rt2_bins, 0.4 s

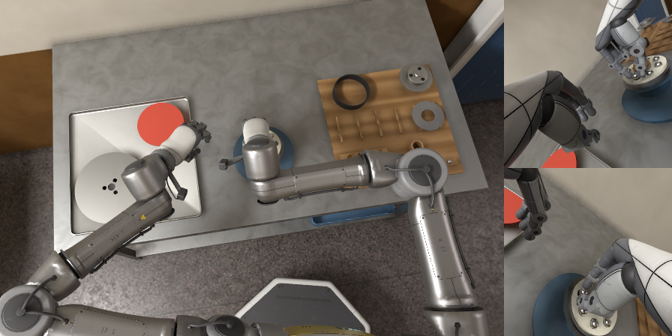R 585 221 100, 0 0 -100, 99 14 0, 4, tips 16 36 134, 17 64 136, 7 48 70, -11 45 62. L 571 359 114, 30 -16 -94, -84 43 -34, 22, tips 15 -32 134, 25 -70 136, 6 -69 136, -11 -70 131. Base. Camera 198 177 1138, 29 4 -95, 7 -100 -2

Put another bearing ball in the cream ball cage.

0 128 128 128 128 128 128 234 128 127 128 127 131 128 128 128 130 128 127 132 128 128 128 128 128 128 202 128 128 128 128 128 128 128 128 128 128 128 128 128 128 128
